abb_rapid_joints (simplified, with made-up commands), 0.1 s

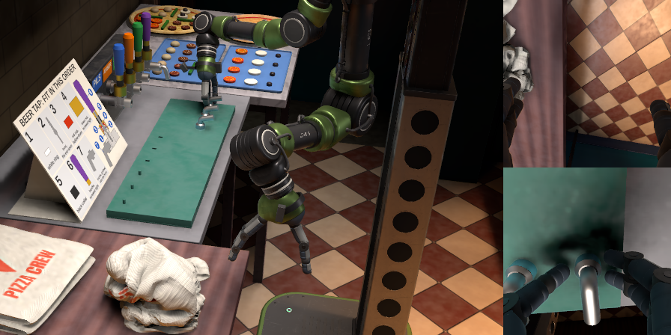R joints 28 15 67 33 -105 67, 474 -371 18, -10 0 -99, 0 -100 0, 35, tips 0 -27 145, 12 25 146, -12 25 146. L joints 60 -12 115 -36 -110 -66, 183 516 111, 10 17 -98, -100 -1 -10, 126, tips 0 75 145, 12 -74 147, -12 -74 147. Torso joints 756. Base. Camera 107 1697 994, 9 -86 -50, -99 -14 6
T_ROB_R: MoveAbsJ [27.9,15.3,67.1,33.4,-105.1,66.6], v10, fine, tool0;
T_ROB_R: g_MoveTo 34.8;
T_ROB_R: Set_thumb [0.0,-26.7,144.9];
T_ROB_R: Set_index [11.5,25.1,146.4];
T_ROB_R: Set_middle [-11.5,25.5,146.4];
T_ROB_L: MoveAbsJ [59.7,-12.4,114.7,-35.9,-110.3,-65.8], v10, fine, tool0;
T_ROB_L: g_MoveTo 126.1;
T_ROB_L: Set_thumb [0.0,75.2,145.4];
T_ROB_L: Set_index [11.5,-74.1,146.5];
T_ROB_L: Set_middle [-11.5,-74.1,146.5];
Set_torso [756.1];
Set_base [0.0,0.0,0.0];

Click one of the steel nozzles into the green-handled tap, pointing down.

T_ROB_R: MoveAbsJ [27.9,15.4,66.8,33.3,-105.0,66.5], v20, fine, tool0;
T_ROB_R: g_MoveTo 30.3;
T_ROB_R: Set_thumb [0.0,-22.7,144.9];
T_ROB_R: Set_index [11.5,20.1,146.4];
T_ROB_R: Set_middle [-11.5,20.5,146.4];
T_ROB_L: MoveAbsJ [59.7,-12.4,114.7,-36.0,-110.3,-65.7], v10, fine, tool0;
Set_base [-0.1,0.0,0.0];
